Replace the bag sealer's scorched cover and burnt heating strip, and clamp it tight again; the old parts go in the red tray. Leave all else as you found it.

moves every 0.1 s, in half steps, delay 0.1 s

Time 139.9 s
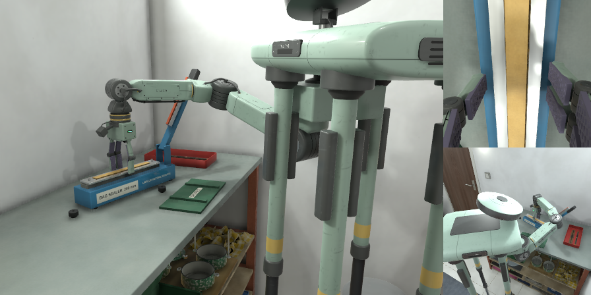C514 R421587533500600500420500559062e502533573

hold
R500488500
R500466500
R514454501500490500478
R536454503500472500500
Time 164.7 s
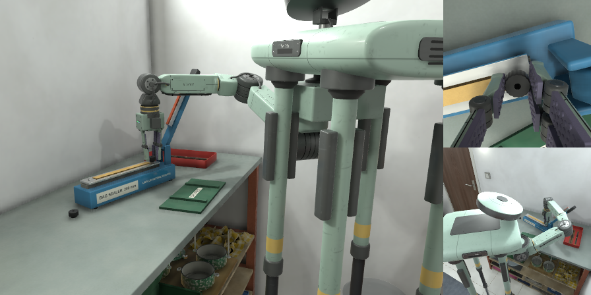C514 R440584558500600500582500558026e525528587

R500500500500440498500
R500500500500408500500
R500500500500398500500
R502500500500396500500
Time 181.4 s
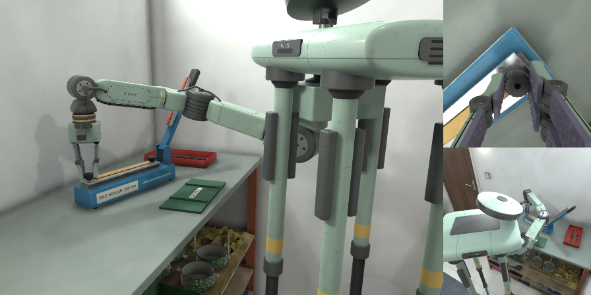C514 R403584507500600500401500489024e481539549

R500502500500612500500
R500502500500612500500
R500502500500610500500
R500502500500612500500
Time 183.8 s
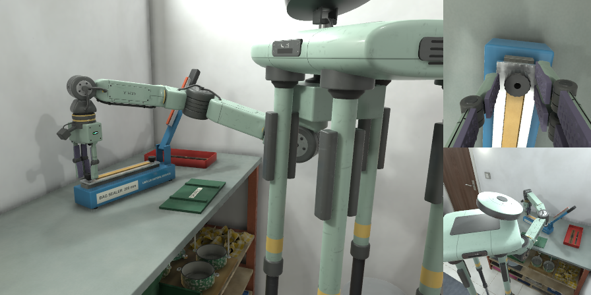C514 R403584507500600500408500540036e482538548

R502500500500382500500
R500500500500382500500
R500500500500384500500
R500500500500382500500
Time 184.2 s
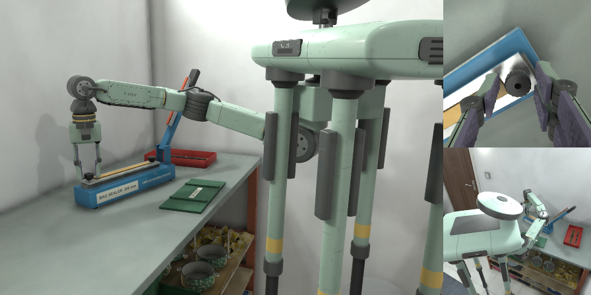C514 R403584507500600500411500454036e481539549

R500500502500394500481
R500500502500446500500
R500500500500510500500
R500500498500566500500
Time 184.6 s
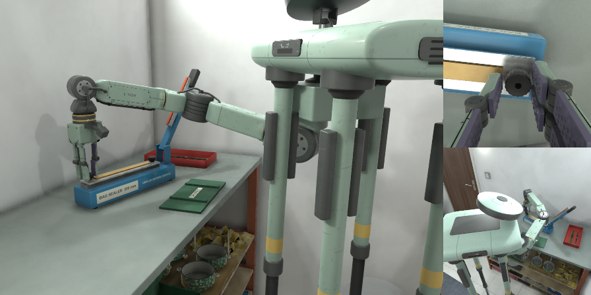C514 R403584507500600500448500414027e481540549

R500500500500602500500
R500500500500614500500
R500500500500616500500
R500500500500618500490
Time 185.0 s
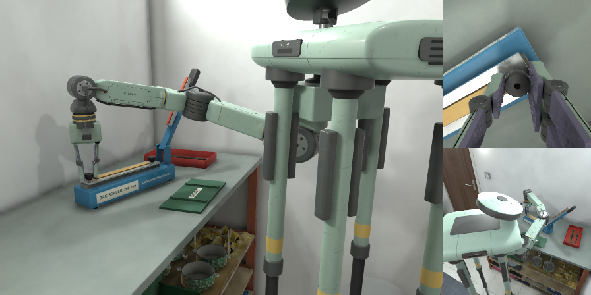C514 R403584507500600500404500472024e481539549

R500500500500620500500
R500500500500620500500
R500500500500620500500
R500500500500620500500e500498500
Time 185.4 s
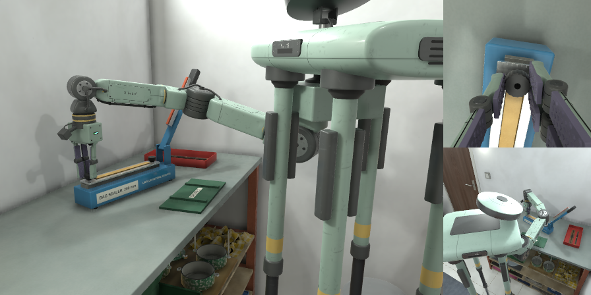C514 R403584507500600500418500558024e482537549

R500500500500616500500
R500500500500618500500
R500500500500616500500
R500500500500618500500
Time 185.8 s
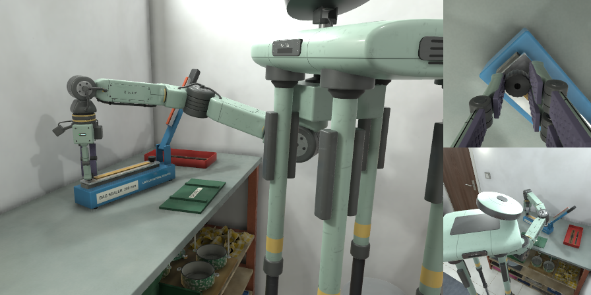C514 R403584507500600500493500600024e482536548

R500500500500618500500
R500500500500616500500
R500500500500610500500
R500500500500570500500
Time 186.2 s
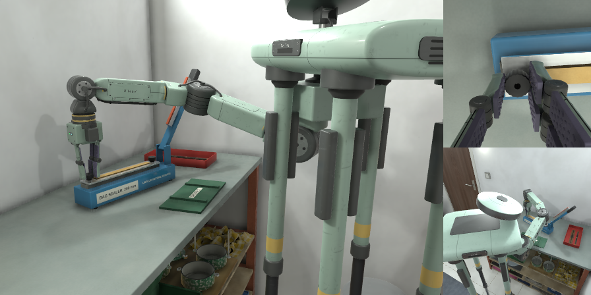C514 R403584507500600500572500569024e482534548

hold
hold
R500500500500500500500
R500500500500498500512
R500500498500484500500
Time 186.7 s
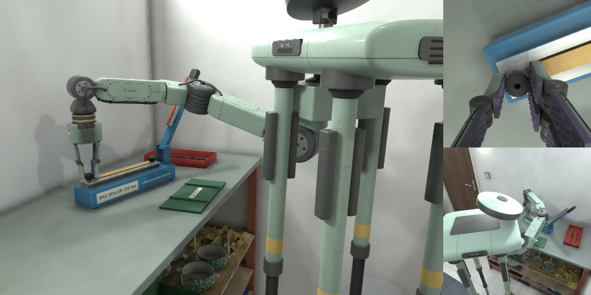C514 R403584507500600500585500553024e483533548

R500500498500464500500
R500500500500430500500
R500500500500400500500
R502500500500388500500
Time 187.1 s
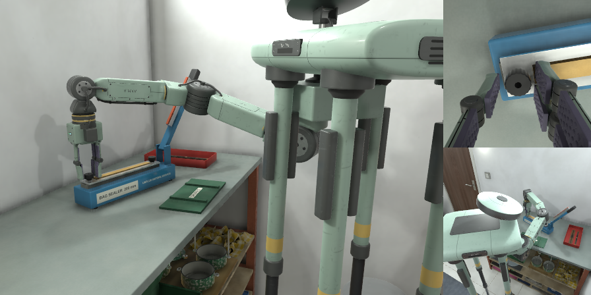C514 R403584507500600500565500576036e482534548

R502500500500382500500
R500500500500380500500
R500500500500382498500
R500500500500384500500
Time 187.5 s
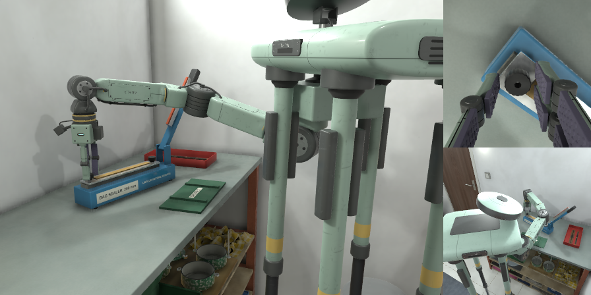C514 R403584507500600500484500599036e482536549

R500500500500382500500
R500500500500380500500
R500500500500380500500
R500500502500384500500
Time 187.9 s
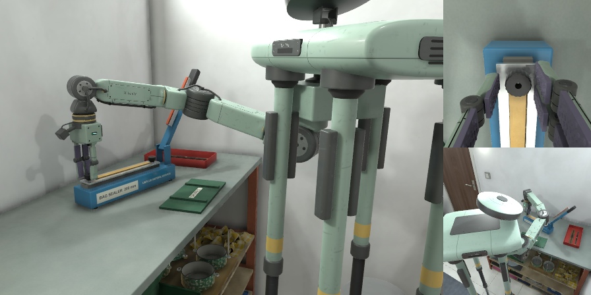C514 R403584507500600500413500550036e481538549

R500500502500380500500
R500500500500382500500
R500500500500384500500
R500500500500382500500
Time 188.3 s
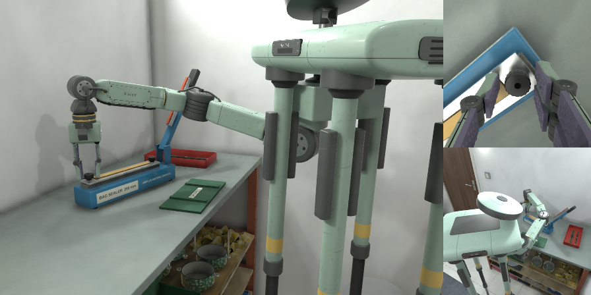C514 R403584507500600500407500464036e481540549

R500500500500392500481
R500500500500446500500
R500500500500512500500
R500500500500566500500
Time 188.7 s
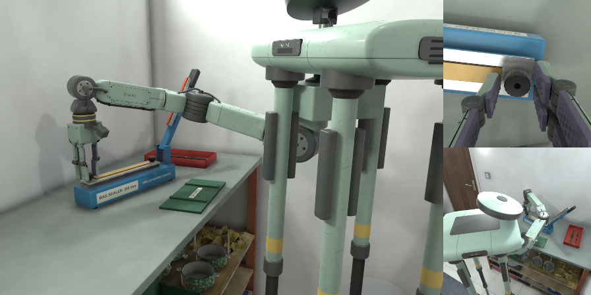C514 R403584507500600500450500413032e481541549

R500500500500602500500
R500500500500614500500
R500500500500620500500
R500500500500620500490
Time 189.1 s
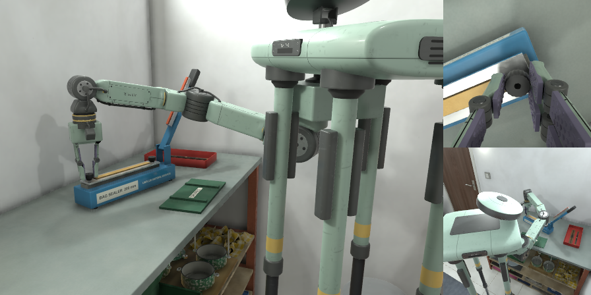C514 R403584507500600500408500461024e481539549

R500500500500620500500
R500500500500616498500
R500500500500616498500
R500500500500616500500
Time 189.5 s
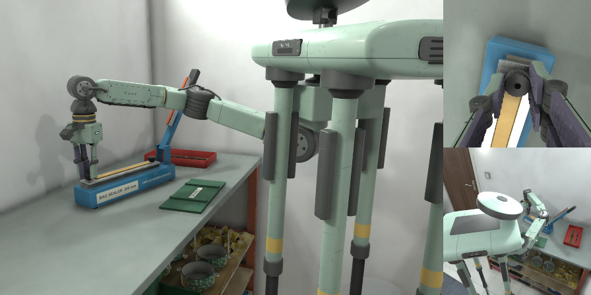C514 R403584507500600500412500548024e482537549

R500500500500620500500
R500500500500618500500
R500500500500620500500
R500500500500616500500e500498498
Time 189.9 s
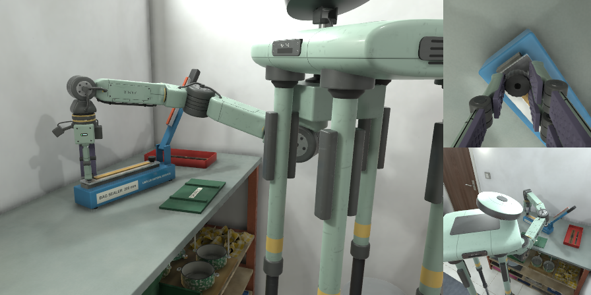C514 R403584507500600500482500598024e482535548

R500500500500620500500
R500500500500620500500
R500500500500606500512
R500500498500554500500
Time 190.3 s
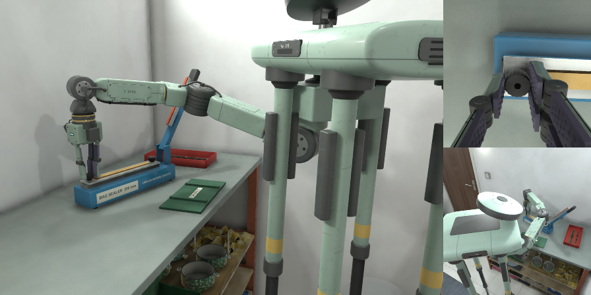C514 R403584507500600500565500576024e482534548

R500500498500490500500
R502500500500434500500
R502500500500398500500
R500500500500386500500
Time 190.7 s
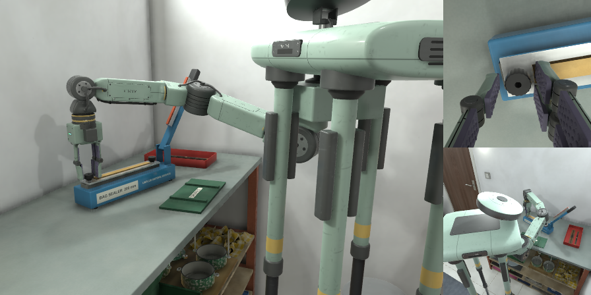C514 R403584507500600500566500575036e482534548

R500500500500384500500
R500500500500382500500
R500502500500382500500
R500500500500382500500
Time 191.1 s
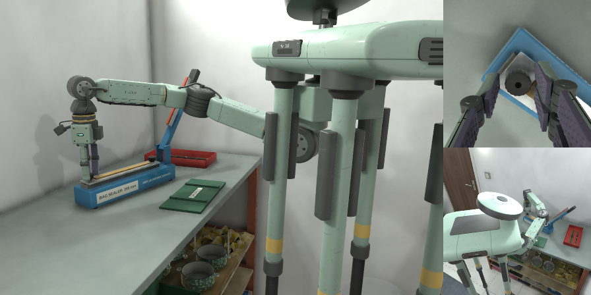C514 R403584507500600500485500599036e482536548

R500500502500382500500
R500500500500380500500
R500500500500380500500
R502500500500382500500
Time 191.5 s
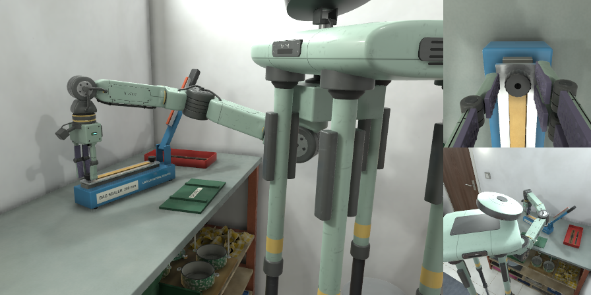C514 R403584507500600500414500550036e482538549

R500500500500382500500
R500500502500384500500
R500500500500384500500
R500500500500382500500
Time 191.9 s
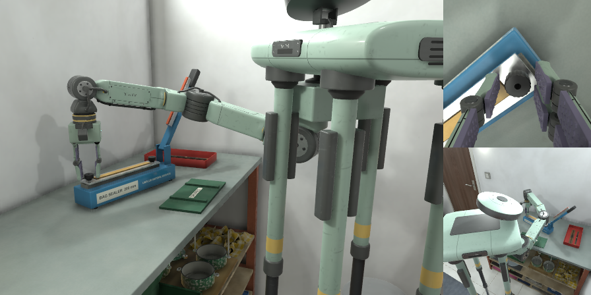C514 R403584507500600499407500464036e481540549

R500500500502392500481
R500500500502448500500
R500500500500510500500
R500500500500566500500
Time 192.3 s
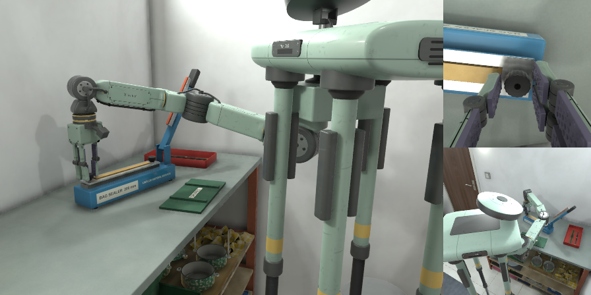C514 R403584507500600500450500413029e481541549

R500500500500602500500
R500500500500616500500
R500500500500618500500
R500500500500618500490
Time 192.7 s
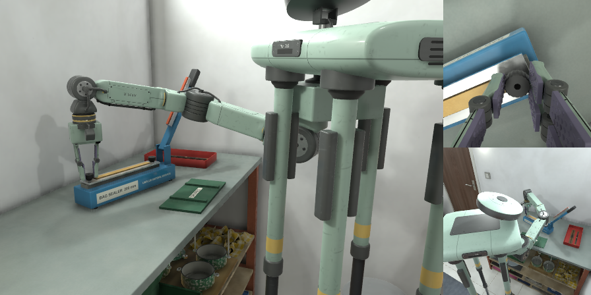C514 R403584507500600500408500461024e481540549

R500500500500620500500
R502500500500620500500
R502500500500618500500
R502500500500620500500
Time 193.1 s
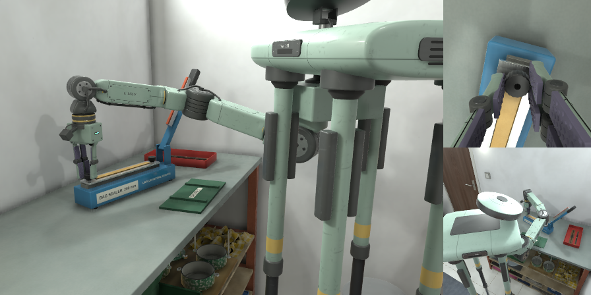C514 R403584507500600500412500547024e481538548

R502500500500618500500
R502500500500620500500
R502500500500616500500
R502500499500618500500
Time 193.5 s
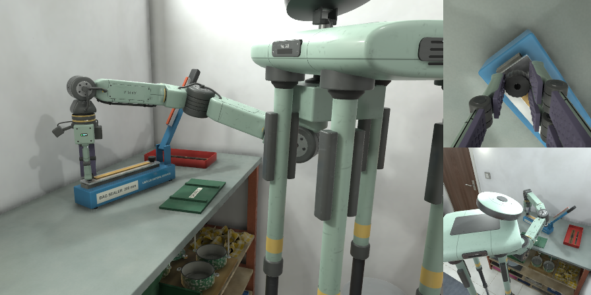C514 R402584507500600500482500598024e482536548

R502500499500618500500
R502500499500620500500
R502500499498610500500e498498500
R502500499498570500500
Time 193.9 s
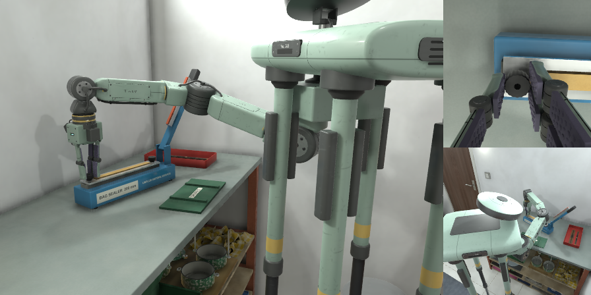C514 R402584507500600500565500576024e483533548

hold
hold
R500500498500500500500
hold
R500500498500496500512
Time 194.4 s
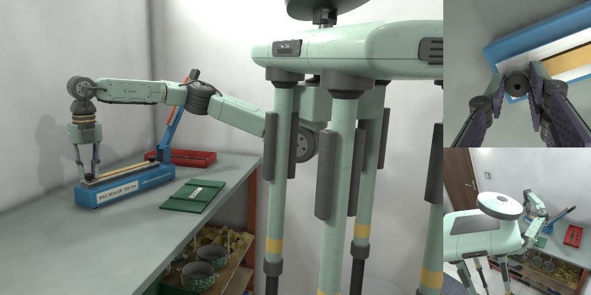C514 R402584507500600500585500552024e483533548

R500500498500484500500
R500500498500464500500
R502500500500430500500
R502500500500398500500
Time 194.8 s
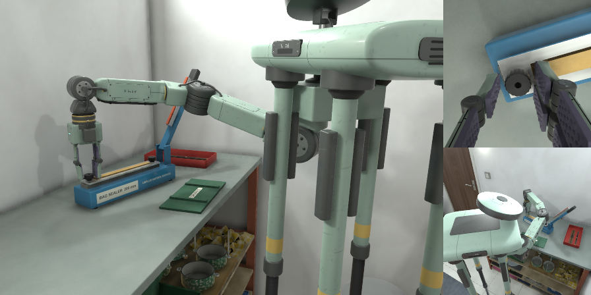C514 R403584507500600500577500563036e482534548

R500500500500384500500
R498500500500384500500
R500500500500384500500
R502500500500382500500
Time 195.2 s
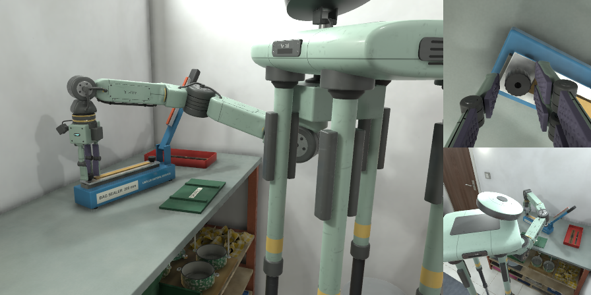C514 R403584507500600500507500600036e482536548

R500500500500382500500
R500500500500380500500
R500500500500382500500
R500500502500382500500
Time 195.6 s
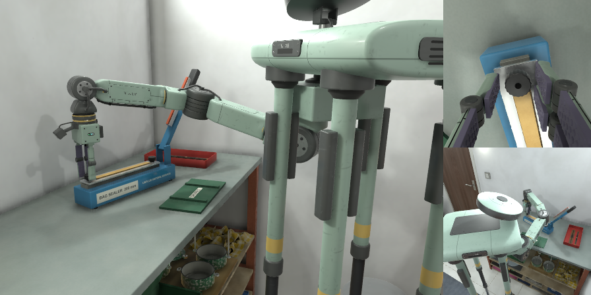C514 R403584507500600500427500568036e482538549

R500502500500384500500
R500500500500384500500
R500500500502380500500
R500500500502380500500
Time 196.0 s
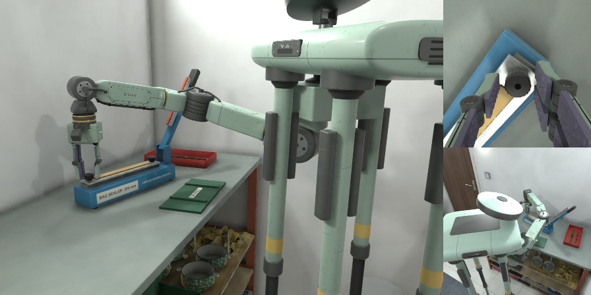C514 R403584507500600499401500487036e481540549

R500500500500382500500
R500500500500394500481
R500500502500448500500
R500500500500508500500
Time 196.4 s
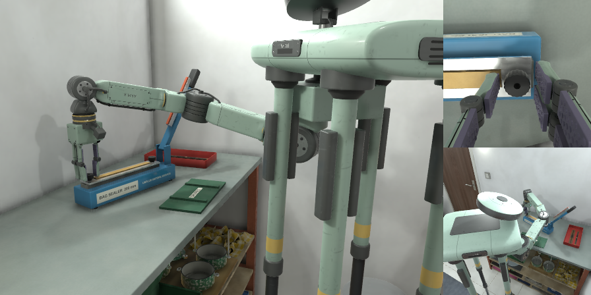C514 R403584507500600500445500416035e481541549

R500500500500566500500
R500500500500602500500
R500500500500614500500
R500500498500616500500
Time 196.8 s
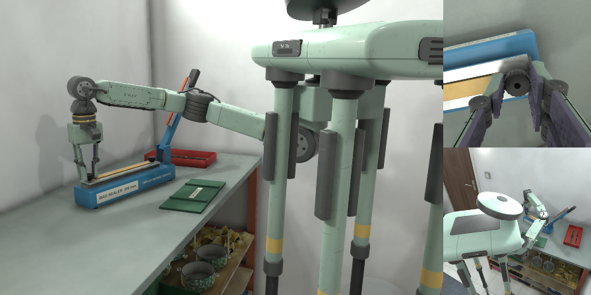C514 R403584507500600500418500443024e481540549

R500500498500620500490
R500500498500618500500
R500500498500618500500
R500500498500620500500
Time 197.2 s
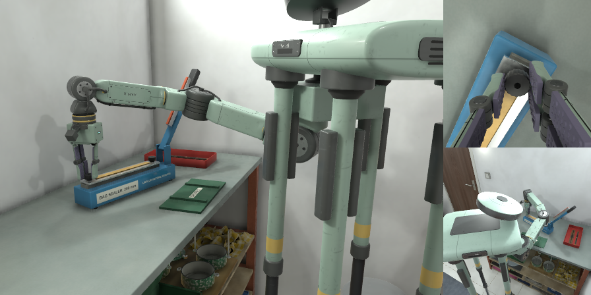C514 R403584507500600500404500527024e481538549

R500500498500620500500
R500500498500616500500
R500500498500616500500
R500500498500616500500
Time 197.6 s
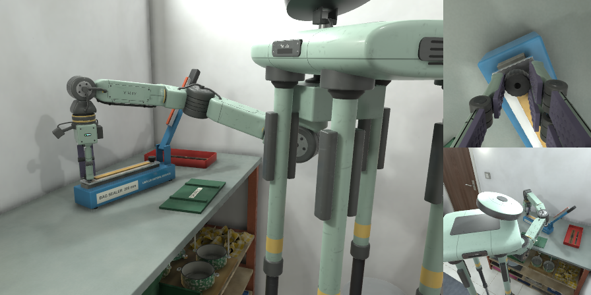C514 R403584507500600500461500592024e482536548

R500500500500620500500
R500500500500618500500
R500500500500618500500e502496500
R500500500500606500512
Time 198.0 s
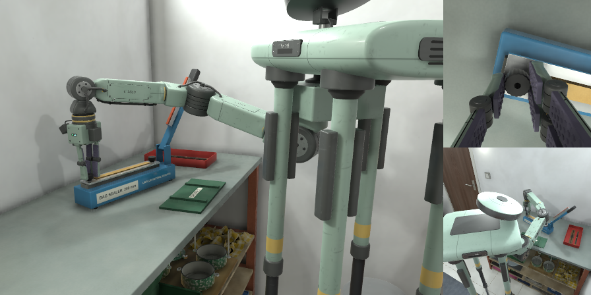C514 R403584507500600500547500588024e482534548

R500500498500552500500
R500500498500490500500
R500500500500440500500
R500500502500410500500
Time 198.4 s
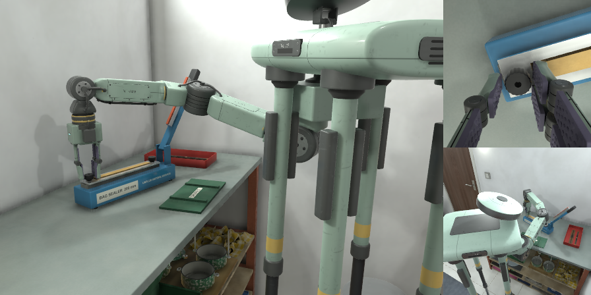C514 R403584507501600500577500563035e482534548

R500500500500398500500
R500500500500396500500
R502500500500396500500
R502502500500396500500
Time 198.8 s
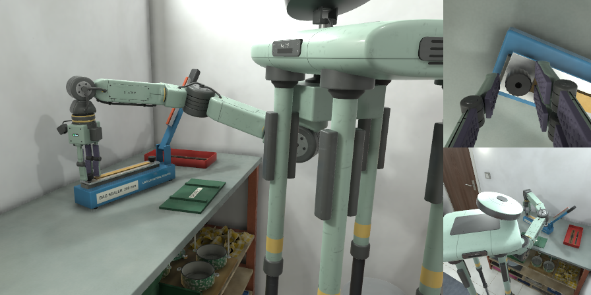C514 R403584507500600500516500599036e482536548

R500500500500398500500
R500500500500396500500
R500500500498396500500
R500500502500396500500
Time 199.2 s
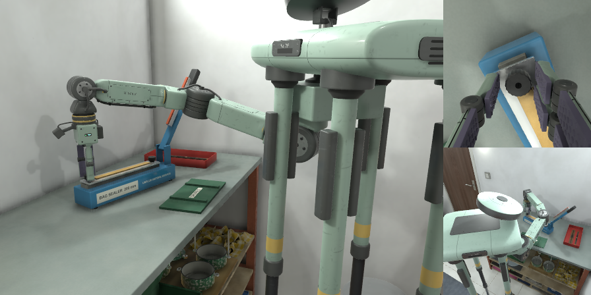C514 R403584507500600500441500581036e482537549

R500500502500396500500
R500500500500398500500
R500500500500394500500
R500500500500404500481
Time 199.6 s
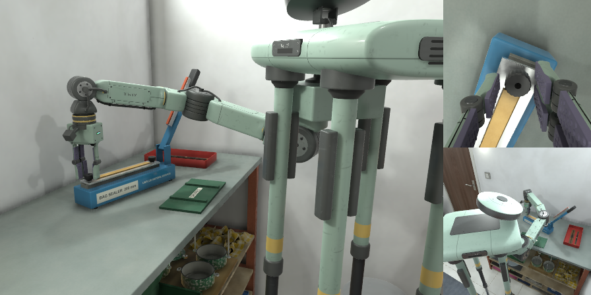C514 R403584507500600500401500516036e481539549

R500500500500456500500
R500500500500512500500
R500500500500562500500
R500500500500592500500
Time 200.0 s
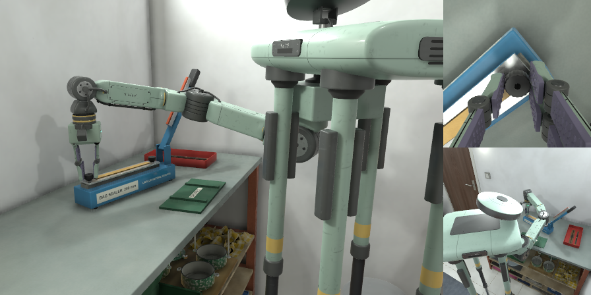C514 R403584507500600500402500481025e481540549

R500500500500602500500
R500500500500604500500
R502500500500606500490
R502500500500606500500
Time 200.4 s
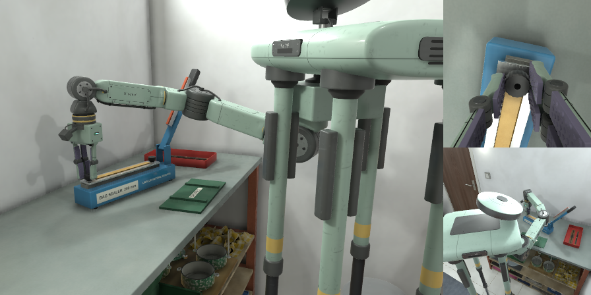C514 R403584507500600500414500551024e481538549

R502500500500606498500
R502500500500604498500
R502500499500604500500
R502500499500604500500
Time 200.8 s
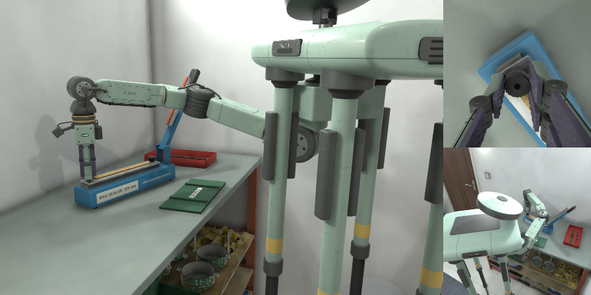C514 R402584507500600500476500597024e482536548

R502500499500604500500
R502500499498604500500
R502500499498604500500
R502500499498596500500
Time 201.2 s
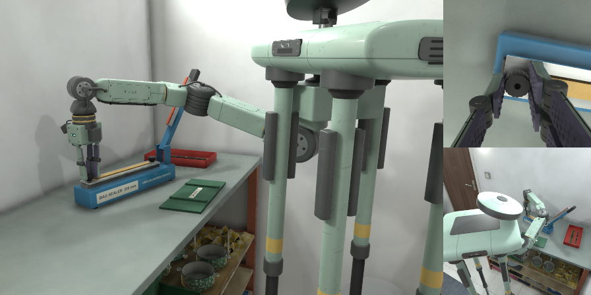C514 R402584507500600500552500585024e482534548

R500500498498560500500
R500500498498520500500
hold
R500500498500500500500
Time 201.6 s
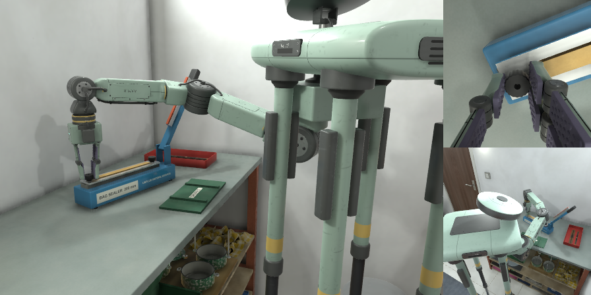C514 R402584507500600500585500553024e483533548

hold
R500500498500498500512
R500500498500484500500
R500500498500466500500
R500500500500436500500
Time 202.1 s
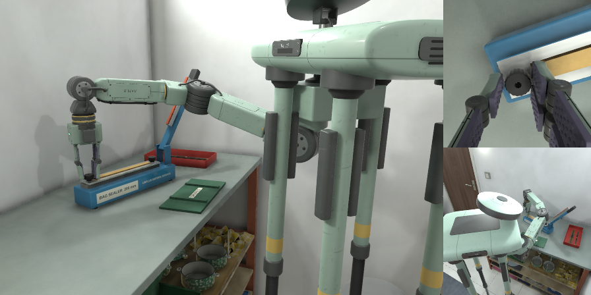C514 R403584507500600500580500560033e483533548

R500500500500410500500
R502500500500398500500
R502500500500396500500
R500500502500398500500
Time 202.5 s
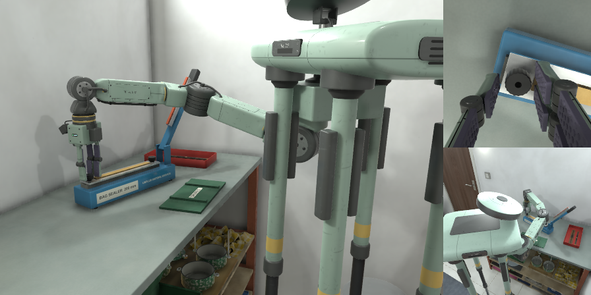C514 R403584507500600500526500597036e482535548

R500500502500396500500
R500502500500394500500
R500500500500396500500
R500500500500396500500
